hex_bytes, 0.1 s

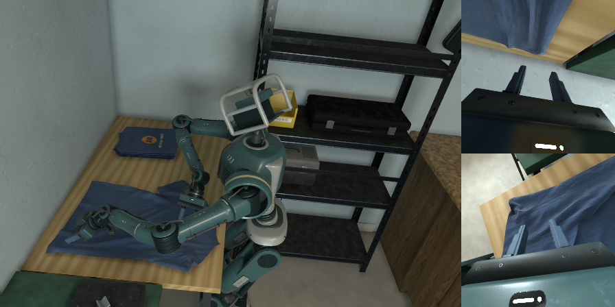R -81 1124 1128, -22 72 -66, -95 0 32, 43. L -514 1129 1038, -77 64 3, -4 0 -100, 47. Base. Camera 2025, 5 55 83, 100 -9 0

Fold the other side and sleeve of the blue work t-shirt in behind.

7AD8EF7807927E086D9BC83B7B77937FF8578068B9800800800
